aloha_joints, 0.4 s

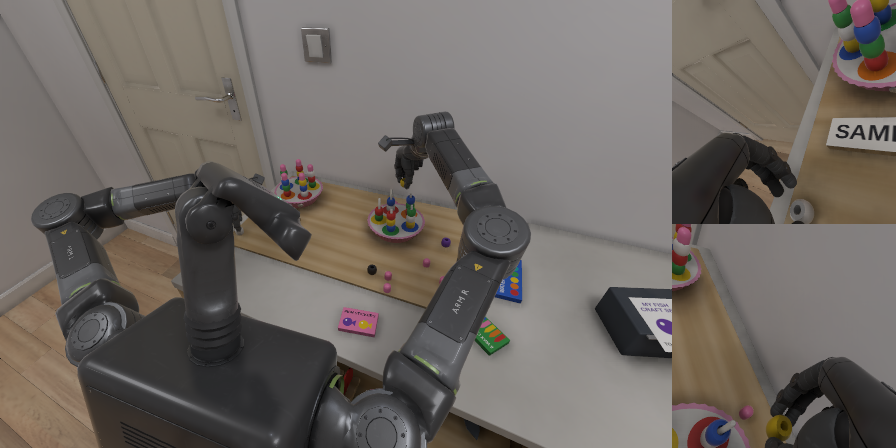R joints 125 22 -91 52 97 -65 1, 757 -125 887, 0 0 -100, 87 50 0, 16, tips 15 32 124, 23 63 125, 6 63 125, -10 40 59, -22 40 54. L joints 128 61 -99 118 65 -95 93, 548 311 810, 0 -1 -100, -78 -62 0, 30, tips 15 -25 125, 24 -70 126, 6 -69 125, -10 -40 66, -22 -39 59. Torso joints 85. Base. Camera -40 -248 1403, 71 30 -64, 34 -94 -7
[2.241, 1.065, -1.723, 2.068, 1.128, -1.661, 1.627, 0.31, 0.015, -0.025, 0.125, 0.024, -0.070, 0.126, 0.006, -0.069, 0.125, -0.010, -0.040, 0.066, -0.022, -0.039, 0.059, 2.174, 0.377, -1.584, 0.904, 1.696, -1.135, 0.022, 0.17, 0.015, 0.032, 0.124, 0.023, 0.063, 0.125, 0.006, 0.063, 0.125, -0.010, 0.040, 0.059, -0.022, 0.040, 0.054, 0.085, 0.000, 0.000, 0.000]

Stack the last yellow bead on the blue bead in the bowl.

[2.241, 1.064, -1.723, 2.067, 1.128, -1.661, 1.626, 0.31, 0.016, -0.024, 0.125, 0.024, -0.070, 0.126, 0.006, -0.070, 0.125, -0.010, -0.041, 0.066, -0.021, -0.039, 0.059, 2.224, 0.411, -1.588, 1.093, 1.654, -1.163, 0.193, 0.02, 0.015, 0.037, 0.122, 0.023, 0.060, 0.124, 0.006, 0.060, 0.124, -0.010, 0.042, 0.057, -0.022, 0.042, 0.051, 0.085, 0.000, 0.000, 0.000]
